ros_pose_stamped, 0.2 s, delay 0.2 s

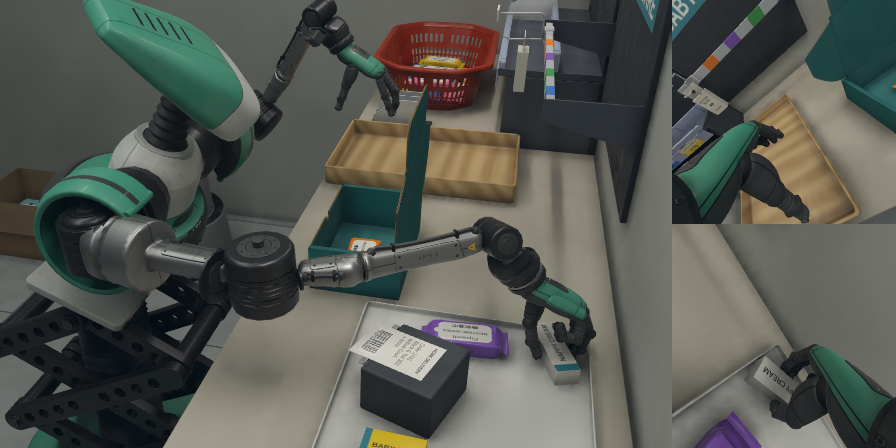R 810 -124 801, 6 -16 -99, 94 34 0, 33, tips 15 23 124, 24 71 125, 6 71 125, -10 40 65, -21 39 59. L 400 421 953, 0 0 -100, -100 0 0, 96, tips 15 12 123, 21 -106 124, 4 -106 125, -13 -107 122, -28 -104 102. Base. Camera 699 -1048 1521, -21 84 -50, 97 24 0
right_pose: {position: {x: 0.8101, y: -0.1243, z: 0.8012}, orientation: {x: 0.570, y: 0.817, z: -0.048, w: 0.071}}
right_gripper: {position: 0.0332}
right_thumb: {thumb_x: 0.0153, thumb_y: 0.0230, thumb_z: 0.1239}
right_index: {index_x: 0.0237, index_y: 0.0709, index_z: 0.1251}
right_middle: {middle_x: 0.0063, middle_y: 0.0714, middle_z: 0.1247}
right_ring: {ring_x: -0.0096, ring_y: 0.0401, ring_z: 0.0649}
right_little: {little_x: -0.0214, little_y: 0.0394, little_z: 0.0586}
left_pose: {position: {x: 0.3997, y: 0.4208, z: 0.9528}, orientation: {x: 0.707, y: -0.707, z: 0.000, w: 0.001}}
left_gripper: {position: 0.0960}
left_thumb: {thumb_x: 0.0151, thumb_y: 0.0120, thumb_z: 0.1231}
left_index: {index_x: 0.0211, index_y: -0.1057, index_z: 0.1242}
left_middle: {middle_x: 0.0040, middle_y: -0.1062, middle_z: 0.1253}
left_ring: {ring_x: -0.0125, ring_y: -0.1069, ring_z: 0.1215}
left_little: {little_x: -0.0281, little_y: -0.1044, little_z: 0.1022}
base: {forward: 0.0000, left: 0.0000, turn_left: 0.000}

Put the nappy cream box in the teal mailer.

right_pose: {position: {x: 0.8094, y: -0.1244, z: 0.8008}, orientation: {x: 0.570, y: 0.817, z: -0.048, w: 0.071}}
right_gripper: {position: 0.0161}
right_thumb: {thumb_x: 0.0162, thumb_y: 0.0364, thumb_z: 0.1213}
right_index: {index_x: 0.0224, index_y: 0.0625, index_z: 0.1233}
right_middle: {middle_x: 0.0063, middle_y: 0.0647, middle_z: 0.1234}
right_ring: {ring_x: -0.0096, ring_y: 0.0400, ring_z: 0.0606}
right_little: {little_x: -0.0204, little_y: 0.0404, little_z: 0.0553}
left_pose: {position: {x: 0.3998, y: 0.4208, z: 0.9529}, orientation: {x: 0.707, y: -0.707, z: 0.000, w: 0.001}}
base: {forward: 0.0000, left: -0.0002, turn_left: 0.000}
